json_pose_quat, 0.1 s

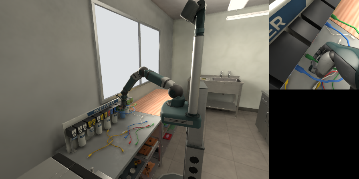R 666 -184 170, 29 53 -79, -12 -80 -58, 0, tips 17 35 106, 19 56 108, 7 44 74. Base. Camera -2 1002 768, 36 -90 -25, -93 -37 -4
{"arm": {"position": [0.666, -0.184, 0.170], "rotation": [0.296, -0.941, 0.105, -0.124], "gripper": 0.000, "thumb": [0.017, 0.035, 0.106], "index": [0.019, 0.056, 0.108], "middle": [0.007, 0.044, 0.074]}, "base": [0.000, 0.000, 0.000]}

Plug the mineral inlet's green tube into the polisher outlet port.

{"arm": {"position": [0.672, -0.183, 0.170], "thumb": [0.020, 0.053, 0.095], "index": [0.022, 0.037, 0.096], "middle": [0.007, 0.044, 0.072]}}
